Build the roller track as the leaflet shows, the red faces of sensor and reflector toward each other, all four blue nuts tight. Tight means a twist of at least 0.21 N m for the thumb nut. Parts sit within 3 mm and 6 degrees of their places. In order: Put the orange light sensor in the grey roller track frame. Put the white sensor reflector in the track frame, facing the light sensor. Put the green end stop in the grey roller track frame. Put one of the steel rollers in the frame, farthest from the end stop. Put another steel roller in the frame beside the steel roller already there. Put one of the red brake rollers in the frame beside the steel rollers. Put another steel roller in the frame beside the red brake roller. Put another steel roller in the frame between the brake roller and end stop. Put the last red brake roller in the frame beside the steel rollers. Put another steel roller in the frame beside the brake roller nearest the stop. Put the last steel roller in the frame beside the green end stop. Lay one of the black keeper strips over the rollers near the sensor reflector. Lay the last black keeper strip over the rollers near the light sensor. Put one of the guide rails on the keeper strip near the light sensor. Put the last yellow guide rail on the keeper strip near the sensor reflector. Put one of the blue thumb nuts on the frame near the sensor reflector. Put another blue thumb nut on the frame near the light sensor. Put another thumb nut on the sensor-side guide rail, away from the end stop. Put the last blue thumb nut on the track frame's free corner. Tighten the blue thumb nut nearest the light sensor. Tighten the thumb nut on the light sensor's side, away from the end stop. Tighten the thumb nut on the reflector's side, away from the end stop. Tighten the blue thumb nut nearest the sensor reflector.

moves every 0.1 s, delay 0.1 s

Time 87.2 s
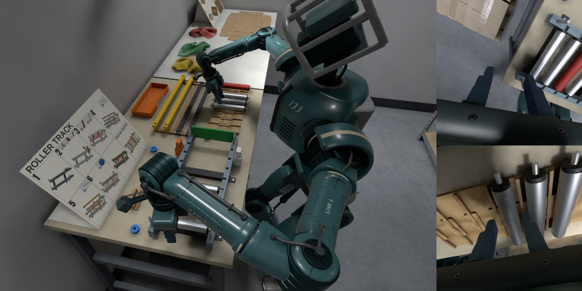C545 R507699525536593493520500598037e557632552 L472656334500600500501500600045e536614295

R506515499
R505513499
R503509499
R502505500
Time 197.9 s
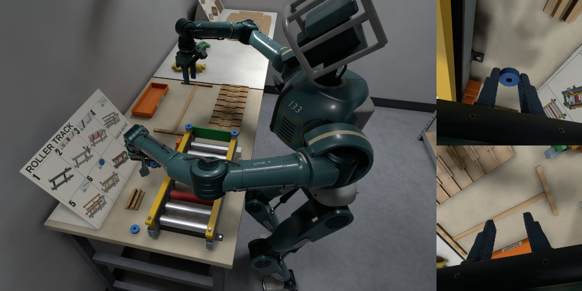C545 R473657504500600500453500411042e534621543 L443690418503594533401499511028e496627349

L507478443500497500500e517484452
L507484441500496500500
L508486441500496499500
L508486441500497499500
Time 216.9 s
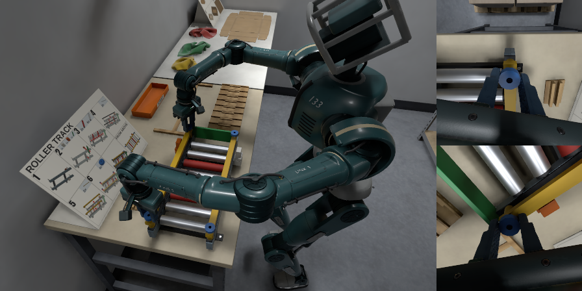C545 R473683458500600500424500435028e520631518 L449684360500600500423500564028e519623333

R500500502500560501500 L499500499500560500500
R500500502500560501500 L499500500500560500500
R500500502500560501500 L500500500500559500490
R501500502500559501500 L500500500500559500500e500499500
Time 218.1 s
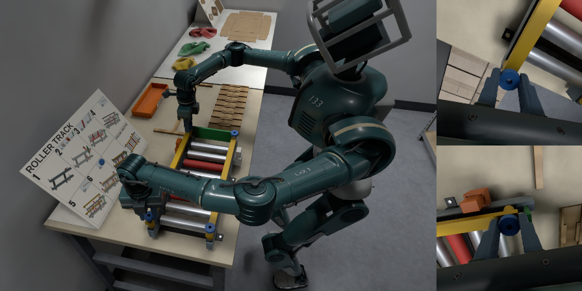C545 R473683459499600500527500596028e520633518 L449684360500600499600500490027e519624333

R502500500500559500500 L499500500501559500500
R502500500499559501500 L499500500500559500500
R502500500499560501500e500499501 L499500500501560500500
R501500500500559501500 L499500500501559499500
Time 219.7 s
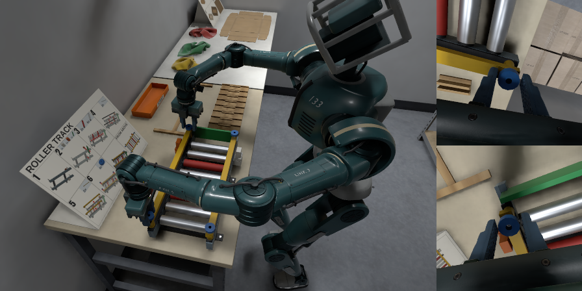C545 R473683459500600500594500466036e520634517 L449684360500600499483499401037e519625333

R500500500500477500500 L500499501500476500500
R500500500500455500500 L501500500500455501500
R500500500500445499500 L501500500499445501500
R500500500500444499500 L500500500499443500500e500499501
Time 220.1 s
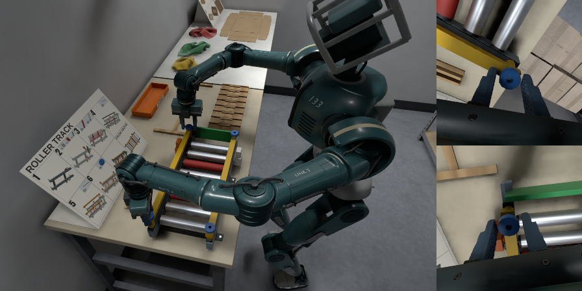C545 R473683459499600500599501510036e520634518 L449684360500600500527500404037e519625333

R499500500500443499500 L500500500500442500500
R500500500500442499500 L500500500500443500500e501496500
R500500500501442500500 L500501500500443500500
R500500500500443500500 L499500500499443500500
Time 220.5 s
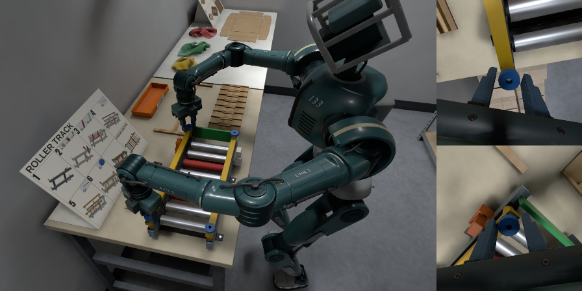C545 R473683459500600500558500582036e520633518 L449684360500600500590500457037e519624333

R500500500500443499500 L500500500499443500500
R500500500500443499500 L500500500500443500500e499497501
R500500500501443500500 L500500500500443500500
R500499500501443500500 L500499500499443501500
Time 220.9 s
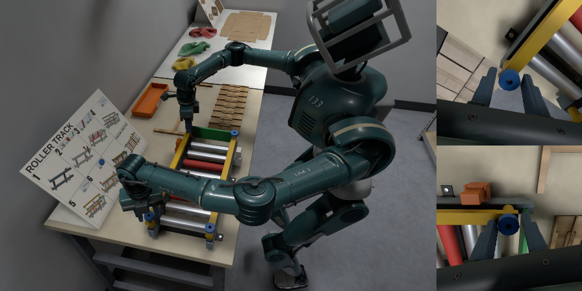C545 R473683459500600500477500597036e520632518 L449684360500600500592500540037e519624333

R500499500500442499500 L501500501499442501500
R500500500500443499500 L500500500500443500500e501497500
R500501501500443499500 L500500499500443500500
R500500500501443499500 L500500500500443500500
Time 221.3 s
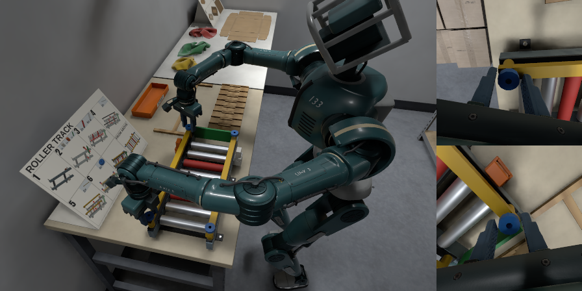C545 R473683459499600500417500555036e520632518 L449684360500600499540501592037e519623333

R500500500501443499500 L500500500500442500500
R500500500500443499500 L500500500500443500500e499497501
R500500500500443499500 L500500500499444500500
R500500500500443499500 L500500500499443500500
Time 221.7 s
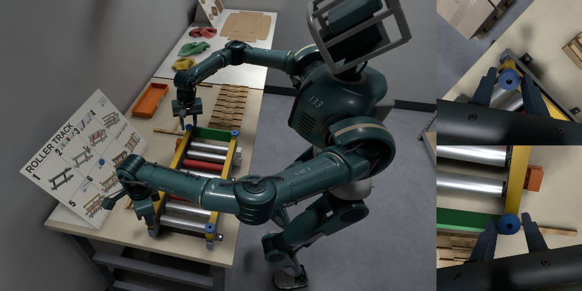C545 R473683459500600500407500464036e520631518 L449684360500600500448500585037e519623334

R500500499500443499500 L500500500500443501500e499496500
R500500500500443499500 L500500500500443501500
R500500500500443500500 L500499500500443500500
R500500500501443500500 L500500500500443500500
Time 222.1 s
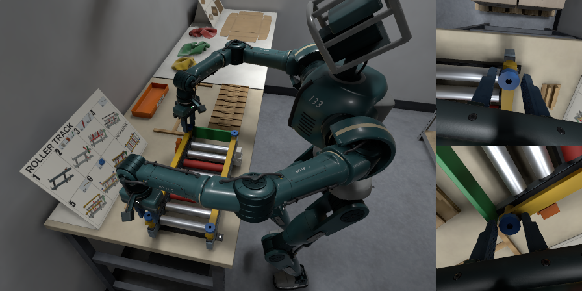C545 R473683459500600500466500406036e520631518 L449684360500600500402500517037e519622333

R499500500501443499500 L500501500499443500500e500498501
R500500500501447499483 L500501500499447500483
R500500500500467499500 L500500500500467500500
R500500501500488500500 L500499500500487500500
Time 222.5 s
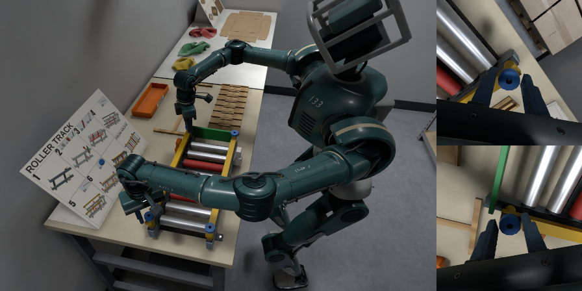C545 R473683459499600500543500410029e520630518 L449684360500600500418500442028e519621334

R500500501
R500500501500504500500 L500499500500504500500
R500500501500524500500 L500499500500524500500
R500500501500545501500 L500500500500545500490e500500500
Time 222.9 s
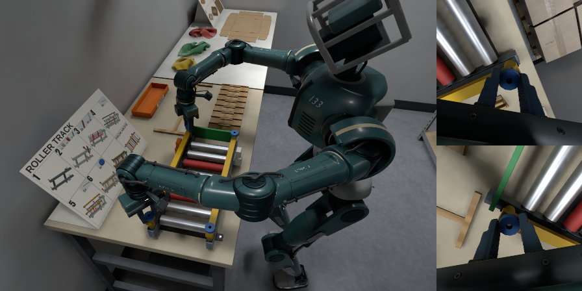C545 R473683459500600500545500411028e520631518 L449684360500600500420500440027e519621334

R500500501500556501500 L500500500501556500500
R500500501500559501500e500499500 L500500500501558500500
R500500501500558501500 L500500500501557500500
R500500501499558501500 L500500500501557499500
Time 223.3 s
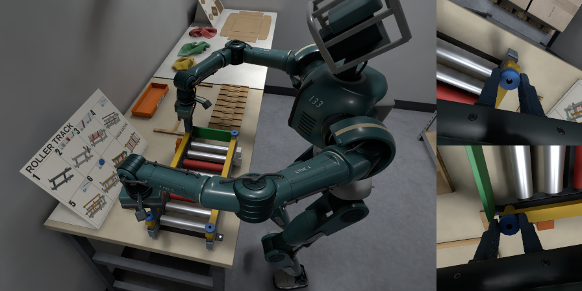C545 R473683459500600500463500407028e519631517 L449684360500600499402500521027e519622333

R500500501499558501500 L500500500501557499500e500500501
R500500501499559501500 L499499500501558499500
R500500501500559501500e500500500 L499500500500557500500
R500500501500558501500 L499500500500557500500
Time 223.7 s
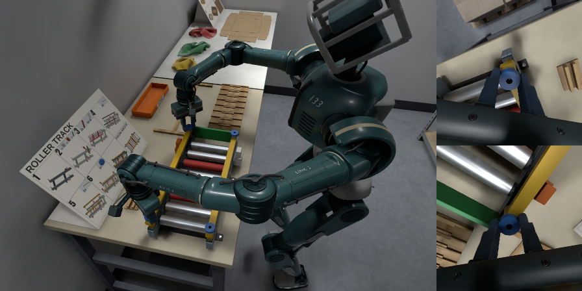C545 R473683459500600500406500467028e519631517 L449684360500600500452500588027e519623333

R500500501500558501500 L499500500500557500500
R500500501500559501500 L499500500501558500500
R500500501500559502500 L499500500501558499500e499501502
R500500501500558502500 L499500500501557500500
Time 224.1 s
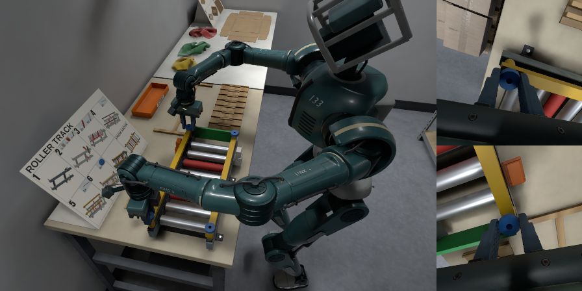C545 R473683459500600500408501540028e519632517 L449684360500600499524501597027e519624333

R500500501500558501500 L499500500501557500500
R500500501500558501500e500498500 L499500501501558500500e500501501
R500500501500558501500 L499500501501557500500
R500500501500557500500 L499500501501556499500
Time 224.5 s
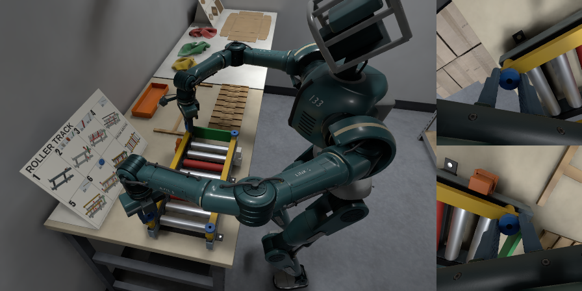C545 R473684459499600499480500598028e520632518 L449684360500600499593501536027e519624333

R500500501500558500500 L500500501501557499500e500499501
R500500501500558501500 L500499501501558499500
R500500501500557501500 L500499501501557499500
R500500501500558501500 L500499501501558499500
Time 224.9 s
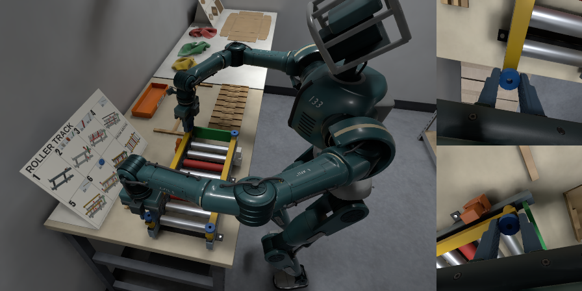C545 R473684459500600500561500579028e520633517 L449684360500600499589500454027e519625333

R500500501500558501500 L500499501501558499500e500501501
R500500501500557501500 L500500501500557499500
R500500501500557501500 L500500500500557499500
R500500501500553501500 L500500500500554499500e500500501
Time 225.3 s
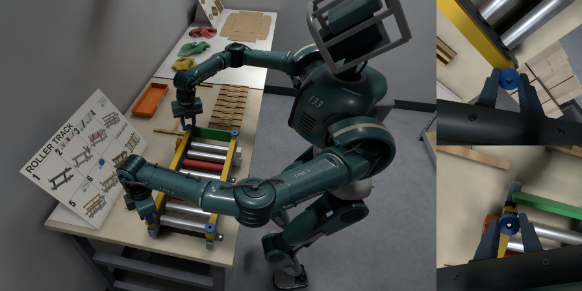C545 R473684459500600500599500517028e519634517 L449684360500600499534500406027e519625333

R500500501500534501500 L500499500500534500500
L500499500500512500500
R500500501500502501500
hold
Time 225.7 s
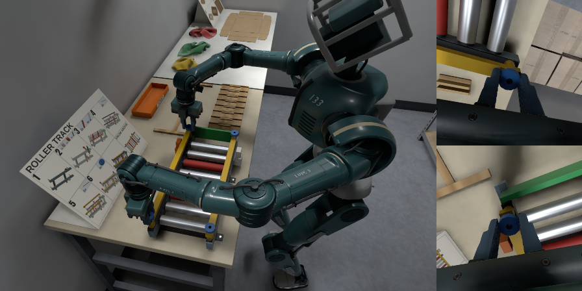C545 R473684459500600500594500466028e520634517 L449684360500600499483499401027e519625333

hold
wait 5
R500500501500500500514 L500498500500500500515
R500500501500500500508 L500498500500500500510
hold
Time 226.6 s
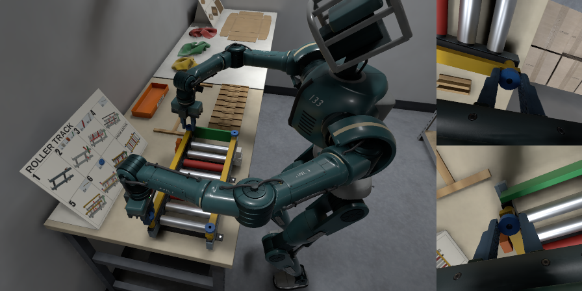C545 R473684459500600500594500466037e520634517 L449684360499600499484499401037e519625333

hold
R500500499501487500500 L500501500500488500500
R500500499501464500500 L500501500500465500500
R500500500500448500500 L500500500500449500500e500497501
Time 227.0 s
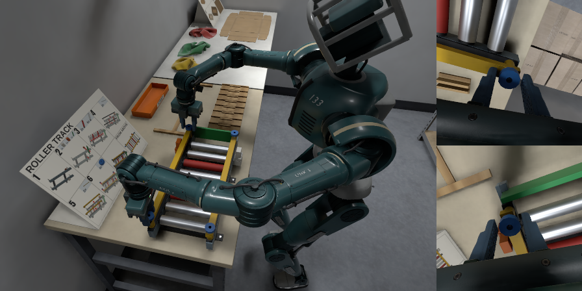C545 R473684459500600500596500473036e520634517 L449684360500600499490499400037e519625333

R500500500500443499500 L500500500500443500500
R500500500500443499500 L500499500500442500500
R500499500500443499500 L500500500500442500500
R500500500500443500500 L500501500499443500500e500498501
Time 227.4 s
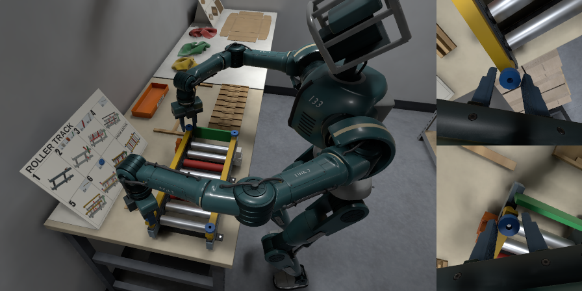C545 R473684459500600500587500550036e520634517 L448684360500600500565500424037e519625333

R500500500500442500500 L500500500499443500500
R500500500501443499500 L500499500499443500500
R500500500501443499500 L500500500500443500500e501497500
R500500500500442499500 L500501500500442500500
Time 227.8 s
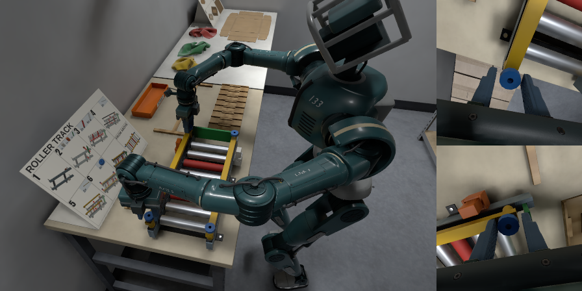C545 R473684459500600500520500598036e520633517 L448684360500600499600500498037e519625333

R500500500500443499500 L500500500500442500500
R500500500500443499500 L500500501499443500500
R500500500500442499500 L500500500499443500500e500496501
R499499500500443500500 L500500500500443501500
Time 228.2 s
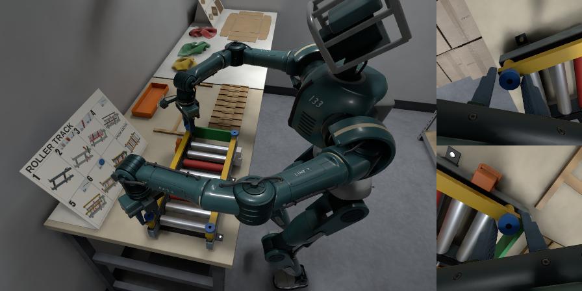C545 R473684459500600500431500572036e520632518 L448684360500600499559500581037e519624334

R500499500500442500500 L500500500500442501500
R500500500501443499500 L501500500500443500500
R500500500501444499500 L500500500500443500500e499497501
R500500500500443499500 L500500500500443500500
